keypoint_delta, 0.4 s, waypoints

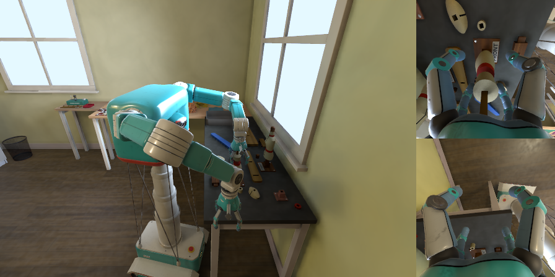R 80 622 525, 0 100 -1, -62 1 78, 102, tips 0 -58 123, 58 0 123, 0 58 123, -58 0 123. L 167 570 877, 3 99 12, -69 11 -71, 77, tips 0 52 123, 53 0 123, 0 -38 123, -38 0 123. Base. Camera 754, 0 45 89, 100 -1 0

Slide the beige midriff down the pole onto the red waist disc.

R500500500503500497497500504t500500501i500500500m500501500r500500500 L499518500511499511491502489t500500500i500500500m500513497r513500497
